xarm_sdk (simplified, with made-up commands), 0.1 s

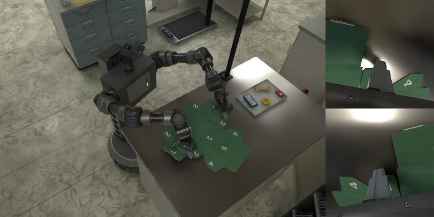R 710 -164 34, 38 -1 -92, -92 -1 -38, 0. L 709 215 15, 39 3 -92, 92 1 39, 0. Base. Camera 1059 -792 1423, -40 45 -80, 75 66 -1
right.set_servo_cartesian([710.1, -163.6, 33.9, -157.6, -0.9, -89.9])
right.set_gripper_position(0)
left.set_servo_cartesian([709.4, 214.7, 14.7, 157.2, -1.2, 91.3])
left.set_gripper_position(0)
base.move(0.0, 0.0, 0.0)

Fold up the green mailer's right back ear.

right.set_servo_cartesian([711.4, -138.3, 61.9, -157.6, 2.8, -88.2])
right.set_gripper_position(3)
left.set_servo_cartesian([709.6, 207.5, 12.5, 157.4, -0.2, 90.5])
left.set_gripper_position(3)
base.move(-0.1, 0.0, 0.0)
